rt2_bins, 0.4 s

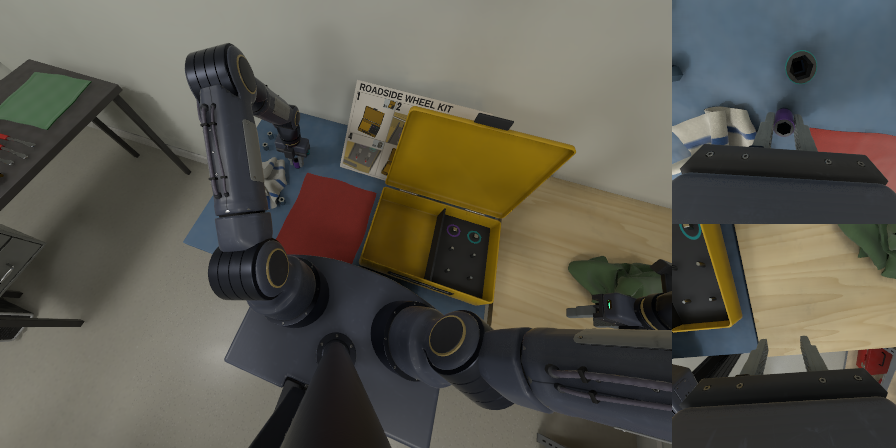R 239 -497 212, 0 0 -100, 1 -100 0, 46. L 518 367 26, 1 0 -100, 10 -100 0, 27. Base. Head 21 67. Camera 27 20 785, 37 14 -92, 35 -94 0

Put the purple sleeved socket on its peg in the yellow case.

0 128 128 128 128 128 128 148 127 126 167 128 128 128 254 128 128 128 128 128
